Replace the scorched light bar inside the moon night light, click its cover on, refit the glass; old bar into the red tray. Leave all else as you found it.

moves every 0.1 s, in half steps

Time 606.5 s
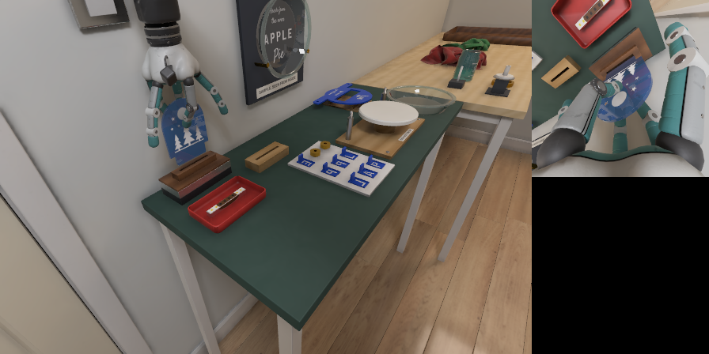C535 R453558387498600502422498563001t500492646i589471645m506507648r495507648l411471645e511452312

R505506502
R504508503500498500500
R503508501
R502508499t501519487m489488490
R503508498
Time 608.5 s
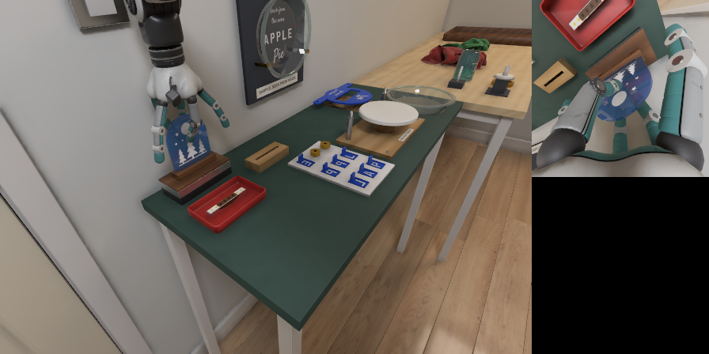C535 R452567387499600503422497562005t500490647i589471645m507509648r494509648l411471645e509457313

Rm500501499r500500499
Rt500497500m501502500r499502500
Rt500493500i508497496m503505499r496505499l492497496
Rt500490500i515495491m504506499r495507499l485495491
R503482498t500494500i516495490m503505499r496505499l484495491
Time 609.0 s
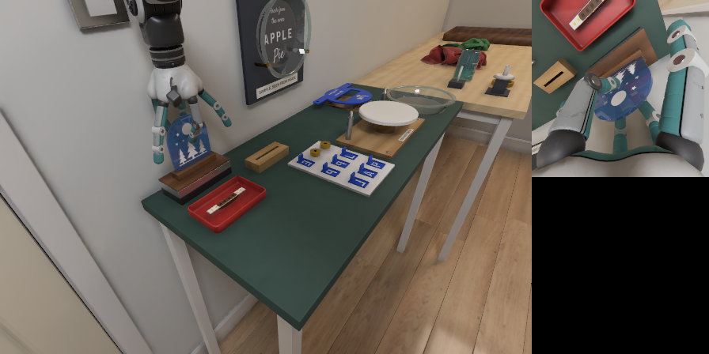C535 R453567387499600503422497562016t500483646i595469642m510512647r491512647l405469642e509457313

R503458498i514495490l486495490
R503434498i511496492l490497492
R503420496i508498494l493498494
R516420487
R538430470i502500498
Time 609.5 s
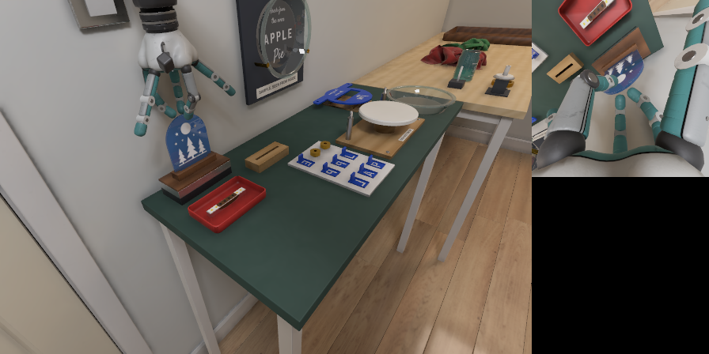C535 R454551385499600503422497562022t500481646i612464630m512516647r489515647l388464630e512445310

R554446461l499500499
R555462458
R545476466i503499497
R535484476i502499498
R524490485
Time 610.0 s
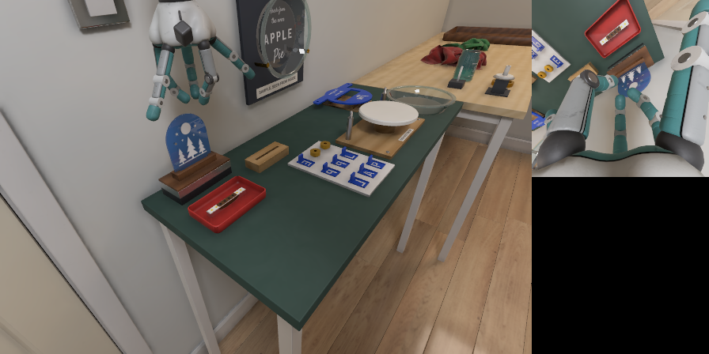C535 R465541376499600503422497562022t500481646i611464631m512516647r489515647l388464629e519428303

R512494493i503499497
R505496497
hold
hold
hold
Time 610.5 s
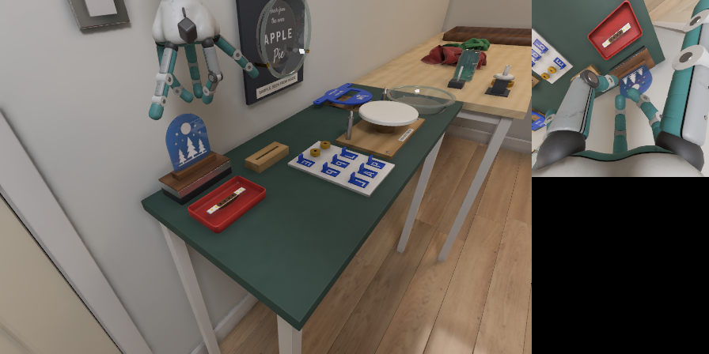C535 R467541375499600503422497562022t500481646i612464630m512516647r489515647l387464629e520427302

hold
hold
hold
hold
